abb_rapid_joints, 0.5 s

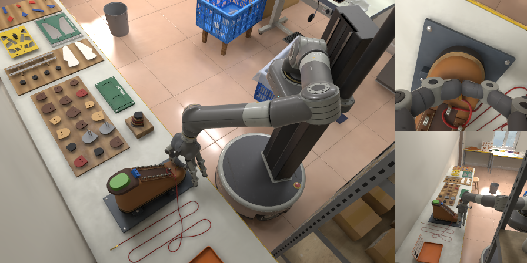R joints -70 70 -66 107 -74 -64 26, 609 224 81, 22 10 -97, -71 70 -9, 0, tips 0 -10 158, 30 109 170, 0 9 161, -30 100 173. Torso joints 866. Base. Camera 701 771 1128, -16 -55 -82, -98 21 5
MoveAbsJ [-69.9,69.6,-66.3,106.7,-73.7,-64.4,25.9], vmax, fine, tool0;
g_MoveTo 0.0;
Set_thumb [0.0,-10.4,158.5];
Set_index [30.3,108.9,169.5];
Set_middle [0.0,8.9,160.6];
Set_ring [-30.3,100.4,173.5];
Set_torso [866.3];
Set_base [0.0,0.0,0.0];

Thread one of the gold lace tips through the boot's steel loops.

MoveAbsJ [-69.6,70.1,-65.4,107.7,-72.3,-63.7,23.5], vmax, fine, tool0;
Set_thumb [0.0,-8.3,157.4];
Set_index [30.3,107.7,170.2];
Set_middle [0.0,3.8,158.5];
Set_ring [-30.3,100.0,173.6];
